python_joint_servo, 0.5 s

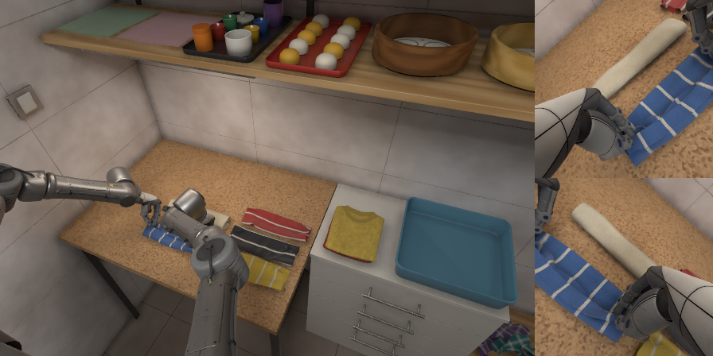R joints 81 -8 -97 44 81 -58 66, 648 210 842, -40 -1 -92, 91 14 -40, 0, tips 18 44 133, 26 59 135, 6 58 134, -11 47 60. L joints 71 65 -104 84 90 -37 29, 646 433 842, -40 1 -92, -91 14 40, 0, tips 18 -48 132, 26 -57 135, 7 -56 134, -11 -46 60. Torso joints 795. Base. Camera 142 -341 1806, 64 33 -69, 41 -91 -5
right.servo_j([1.421, -0.133, -1.686, 0.761, 1.411, -1.007, 1.147])
right.gripper.move(0.000)
right.move_thumb(0.018, 0.044, 0.133)
right.move_index(0.026, 0.059, 0.135)
right.move_middle(0.006, 0.058, 0.134)
right.move_ring(-0.011, 0.047, 0.060)
left.servo_j([1.236, 1.127, -1.819, 1.465, 1.566, -0.651, 0.498])
left.gripper.move(0.000)
left.move_thumb(0.018, -0.048, 0.132)
left.move_index(0.026, -0.057, 0.135)
left.move_middle(0.007, -0.056, 0.134)
left.move_ring(-0.011, -0.046, 0.060)
torso.move(0.795)
base.move(0.000, 0.000, 0.000)

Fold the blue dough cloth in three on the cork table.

right.servo_j([1.409, -0.180, -1.673, 0.652, 1.439, -1.010, 1.072])
right.move_thumb(0.019, 0.057, 0.128)
right.move_index(0.024, 0.052, 0.132)
right.move_middle(0.006, 0.052, 0.131)
right.move_ring(-0.011, 0.046, 0.061)
left.servo_j([1.232, 1.107, -1.816, 1.440, 1.571, -0.658, 0.491])
left.move_thumb(0.019, -0.059, 0.129)
left.move_index(0.024, -0.048, 0.132)
left.move_middle(0.006, -0.049, 0.131)
left.move_ring(-0.011, -0.046, 0.061)
